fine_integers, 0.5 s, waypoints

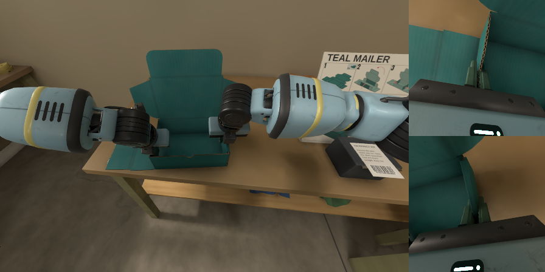R 569 -67 42, 34 1 -94, 5 -100 0, 9. L 560 161 24, 49 2 -87, 3 -100 0, 3. Base. Head 0 48. Camera 225 0 438, 67 0 -74, 0 -100 0
56892,-6718,4192,-30874,-734,-5450,879,56008,16106,2443,-30286,-492,-7997,300,0,0,0,12,8362

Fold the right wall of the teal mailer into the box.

56899,-6601,1875,-30840,-712,-5443,631,56007,16106,1943,-30286,-492,-7997,1802,0,-3,0,6,8360
